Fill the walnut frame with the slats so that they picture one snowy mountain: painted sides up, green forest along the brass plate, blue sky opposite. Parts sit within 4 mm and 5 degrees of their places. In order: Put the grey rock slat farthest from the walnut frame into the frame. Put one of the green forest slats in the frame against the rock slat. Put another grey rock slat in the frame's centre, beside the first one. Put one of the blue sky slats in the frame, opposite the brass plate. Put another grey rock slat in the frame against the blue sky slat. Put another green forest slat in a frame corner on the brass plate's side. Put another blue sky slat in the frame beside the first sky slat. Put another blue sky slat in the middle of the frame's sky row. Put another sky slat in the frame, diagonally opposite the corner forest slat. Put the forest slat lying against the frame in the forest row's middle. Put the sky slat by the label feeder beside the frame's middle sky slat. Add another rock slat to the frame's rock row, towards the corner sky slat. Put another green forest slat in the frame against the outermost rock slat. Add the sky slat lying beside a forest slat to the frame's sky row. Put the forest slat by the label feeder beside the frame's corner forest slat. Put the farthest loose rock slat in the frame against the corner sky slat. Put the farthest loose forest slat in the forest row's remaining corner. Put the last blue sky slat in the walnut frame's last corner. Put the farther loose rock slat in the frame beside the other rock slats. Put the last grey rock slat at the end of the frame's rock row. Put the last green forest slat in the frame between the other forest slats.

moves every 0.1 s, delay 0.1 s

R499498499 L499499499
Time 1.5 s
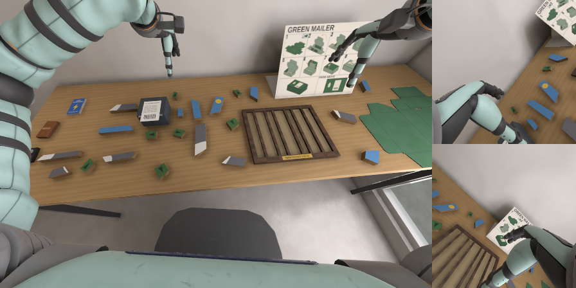C560 R575551329500600500505500600080t513490603i518589604m503590605e625510250 L470559352500600500495500400081t513510603i518411604m503410605e404540299

hold
Li501500500
Lm501500500
L500498498i502500500m502500500
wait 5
L500500500500501500500
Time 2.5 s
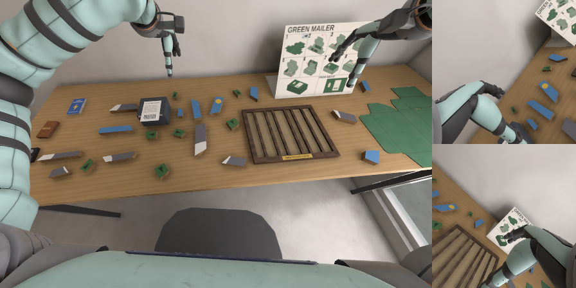C560 R575551329500600500505500600080t513490603i518589604m503590605e625510250 L470559352500600500496500400081t513510603i520411604m505411605e404540299

L503508502498503500500e501501501
L506520505495507500500e500499500
R500499499 L508532509494511499500e502500501
L508540514494514498500e502500501
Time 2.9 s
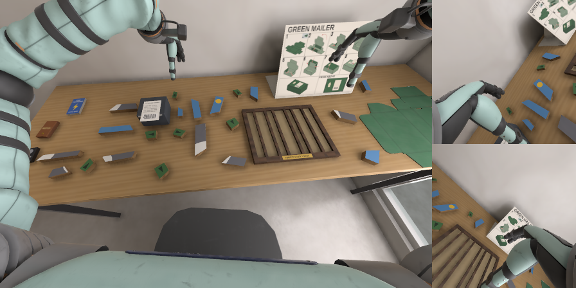C560 R575551329500600500505500600080t513490603i518589604m503590605e625510250 L472566354500600495488495401081t513510603i520411604m505411605e404539299

L504545519496516497500e500500500
L498545523501516497500e500499500
L492541524505515498500e500500500
L487533522507513499500e500500500
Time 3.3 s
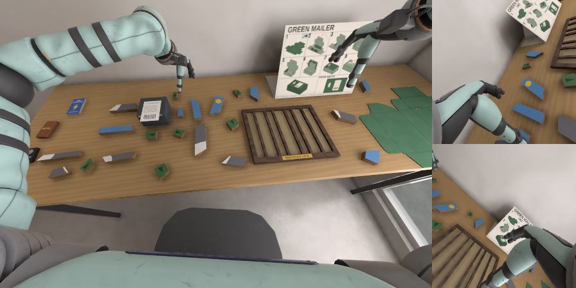C560 R576551329500600500505500600080t513490603i518589604m503590605e625510250 L473586363500600491465492407081t513510603i520411604m505411605e405539300

L486524518507510500500e500499500
L490514512506506500500
L495506505
Le501498500
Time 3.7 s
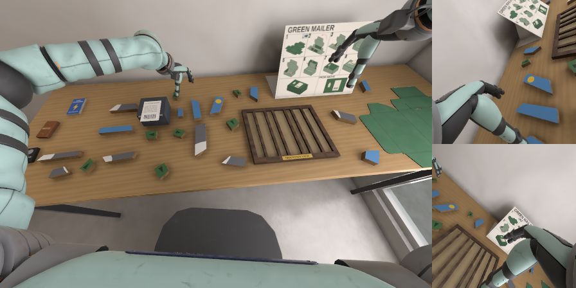C560 R576551329500600500505500600080t513490603i518589604m503590605e625510250 L469595370500600499453499412081t513510603i520411604m505411605e405539299

hold
hold
hold
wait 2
L499497498
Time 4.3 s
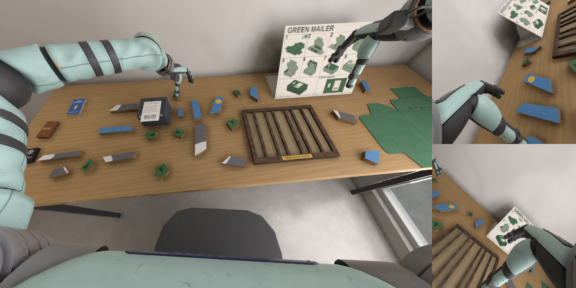C560 R576552329500600500505500600080t513490603i518589604m503590605e625510250 L469596370500600500454500411081t513510603i520411604m505411605e405538299

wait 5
Ri501500500m501500500
Ri502500500
Rm502500500
hold
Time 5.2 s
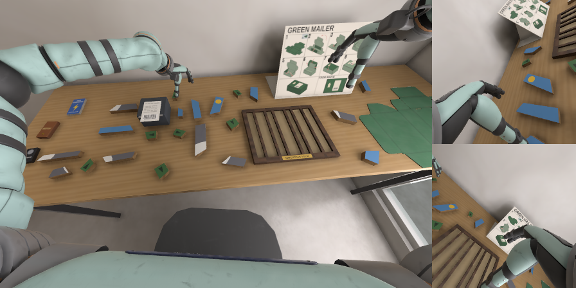C560 R576552329500600500505500600080t513490603i519589604m504590605e625510250 L468596370500600500454500411081t513510603i520411604m505411605e405538299

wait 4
R499499498499500501500
R497502498498501504500
R494505498496502507500
R492507498493503511500
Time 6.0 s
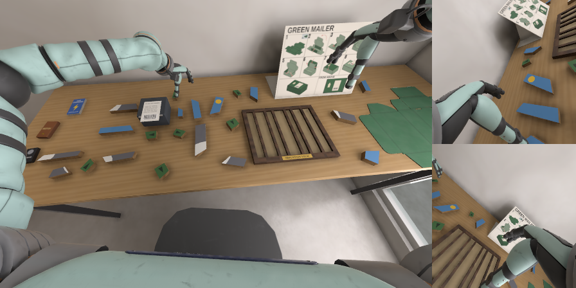C560 R575552329497600498505502600080t513490603i520589604m505590605e625511250 L468596370500600500454500411081t513510603i520411604m505411605e405538299

R489508498491504515500
R486509498489505519500e501510509
R484508499487507522500
R482507500486509525500
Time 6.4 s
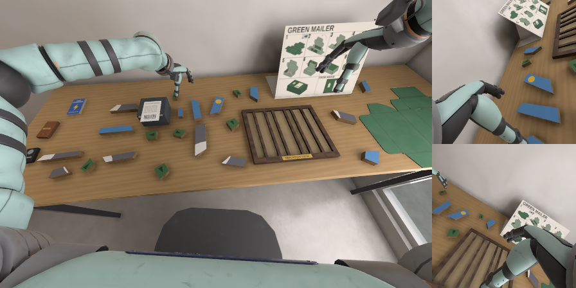C560 R570556328475596485509517598080t513490603i520589604m506590605e625513252 L468595370500600500454500411081t513510603i520411604m505411605e405538299

R479504502484511529500
R471501506483512533500
R462498512483514536500
R459496518481517538500
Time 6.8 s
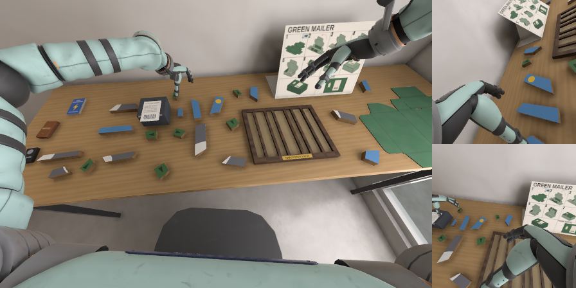C560 R558558329435570472510545589080t513490603i520589604m506590605e625517257 L468595370500600500454500411081t513510603i520411604m505411605e404538299

R461495525478521540500
R467495533474525542500
R476497540470529543500e492528525
R488504546467532543500e491529523 L500498498
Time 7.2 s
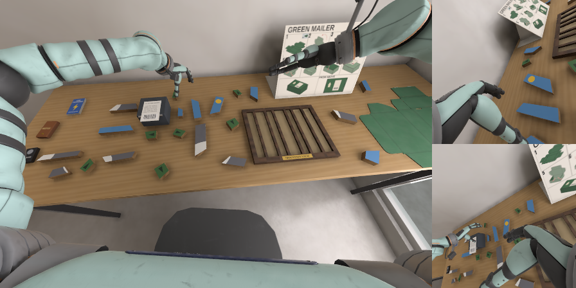C560 R541554341402512484498575566080t513490603i520589604m506590605e623527267 L468595370500600500454500411081t513510603i520411604m505411605e405538299

R500516551463535542500e491535521
R511532553458538541500e490540519
R520550550454539540500e489542516
R527567542452540539500e489544512
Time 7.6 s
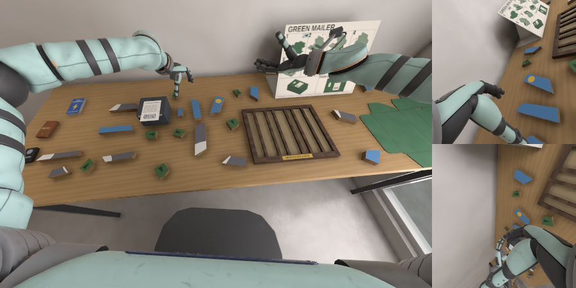C560 R540560365420459544467591525080t513490603i520589604m506590605e619540276 L468595370500600500454500411081t513510603i520411604m505411605e404538299

R538572534452542536500
R554553531457544531500
R566530526462545527500e496505503
R568518515465544526500e498496503
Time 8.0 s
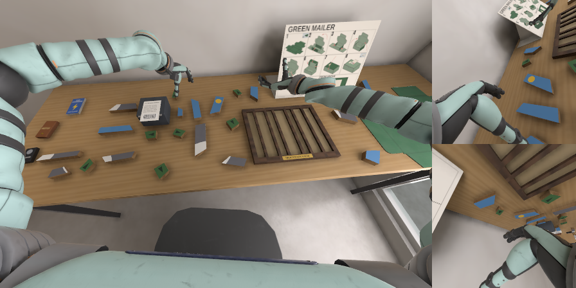C560 R560588384486484598427568501080t513490603i520589604m506590605e615555279 L468595370500600500454500411081t513510603i520411604m505411605e404537299

R560516503466541526500e498494503
R550515493467537527500e498493502
R538512485469533527500e498493503
R527508480471529527500e498493503
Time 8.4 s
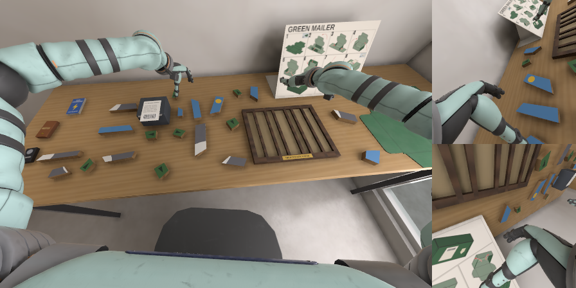C560 R588599387539540583411540523080t513490603i520589604m506590605e615553279 L468595370500600500454500411081t513510603i520411604m505411605e404537299

R518503477473526527500e499495501
R510497477475522525500
R503494478478517524500
R498490480481514522500
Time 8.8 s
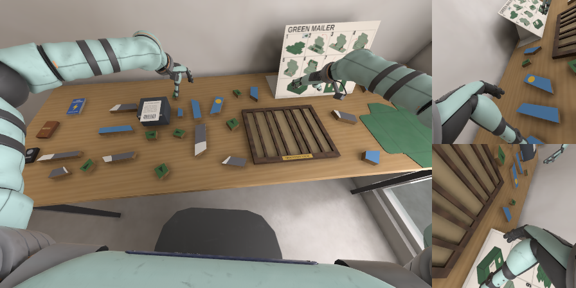C560 R597603376539583540413518546080t513490603i520589604m506590605e616550279 L468595370500600500454500411081t513510603i520411604m505411605e404538299

R497488482483511520500
R495487484486509517500
R495487487489507515500
R496488490491505512500
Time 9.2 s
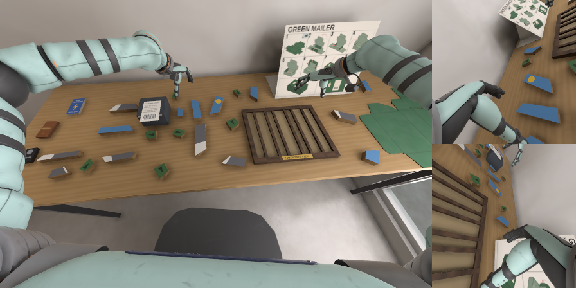C560 R595599368515598511419506558080t513490603i520589604m506590605e617548279 L468595370500600500454500411081t513510603i520411604m505411605e404538299

R496490492493503509500
R496492495496502506500
R498495497
hold
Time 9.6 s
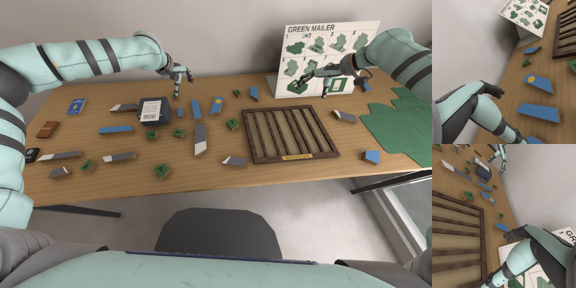C560 R594596364501600500422500563080t513490603i520589604m506590605e617548279 L468595370500600500454500411081t513510603i520411604m505411605e404538299

hold
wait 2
R499498498
R498497497
hold
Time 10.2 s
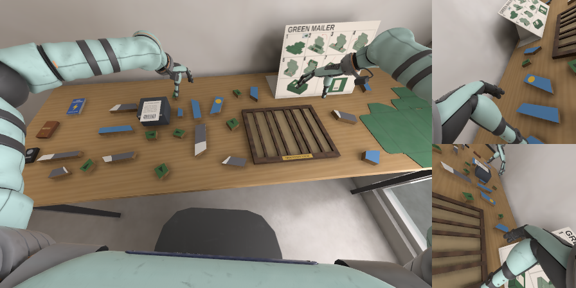C560 R593595364500600500422500563080t513490603i520589604m506590605e617547278 L468595370500600500454500411081t513510603i520411604m505411605e404538299

hold
hold
R499502499499500500500e497509504 L500503499e501511502
R499511499e498525505 L500511500e498525504
R499520500e501538504 L499521500499501500500e497536505
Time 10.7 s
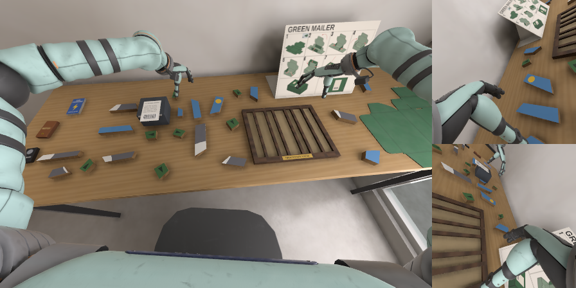C560 R593595364500600500422500563080t513490603i520589604m506590605e617548278 L469595370500600500454500411081t513510603i520411604m505411605e404539299

R500525500e502542504 L499526500e496540506
R500526500e502539504 L500526500e496539505
R500520499500500500500e502532504 L500520499e496533505
R499516497e503529504 L499516497e496530505
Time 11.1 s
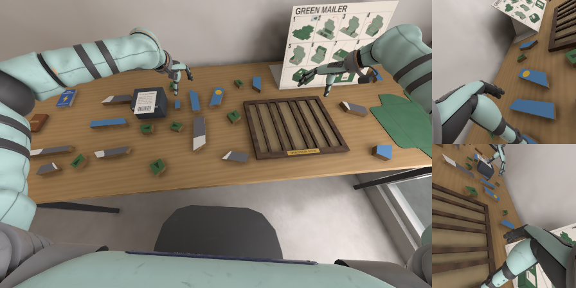C562 R593597359500600499422501563080t513490603i520589604m506590605e618555274 L468597365500600499453499412081t513510603i520411604m505411605e402545295

R499514497e503529504 L499514498e496529506
R499512498e503529504 L500512498e496528506
R499505499e503523504 L500506498501500500500e496524505
R500498498501500501500e501512503 L499498499e499513503
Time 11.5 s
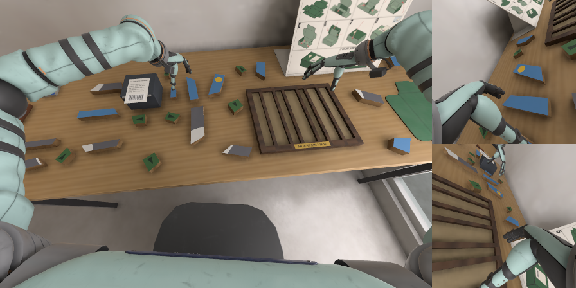C565 R593593353500600499422501563080t513490603i520589604m506590605e620556268 L468593359500600499453499412081t513510603i520411604m505411605e399546292

R500495498
hold
hold
hold
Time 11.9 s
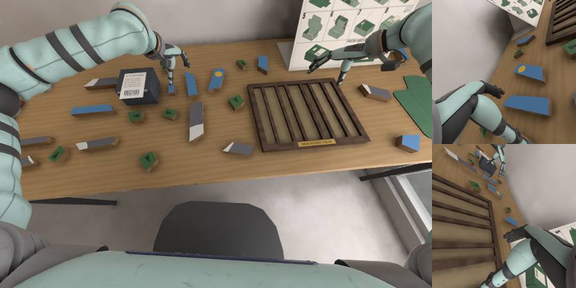C566 R593589351500600500422500563080t513490603i520589604m506590605e621556266 L468589357500600500453500412081t513510603i520411604m505411605e398546290

R498501515t500504501i500493501m500496500 L499501489
R497501530t500509501i500487501m500490500 L499500476
R495501539500500499500t500511501i500486501m500488500 L497500465500499499500
R495502540t500513500i500489500m500488500 L497500457
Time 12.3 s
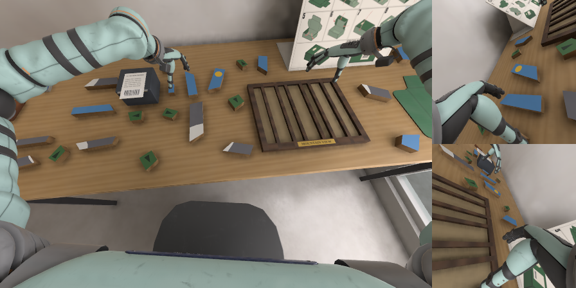C566 R592590357499600500422499563077t513493604i520582605m506586605e616556273 L468590352500600500453500412081t513510603i520411604m505411605e395545288

R496504529t500511500i500489500m500488500 L497499458
R497505515t500511500i500489500m500488500 L498499465
R499503505t500512500i500494500m500488500 L499499476
Rt500505500i500495500m500495500 L500499486
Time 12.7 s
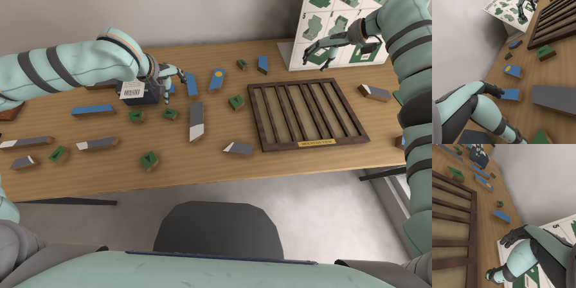C566 R591593371499600499422500563048t513508605i520567606m505570605e601553286 L467590335501600501454501411081t513510603i520411604m505411605e389543282

Rt500503500m500496500
Rt500499500i500499500m500499500 L500500498
Rt500509499i500495499m500495499
Rt500501500i500499500m500499500
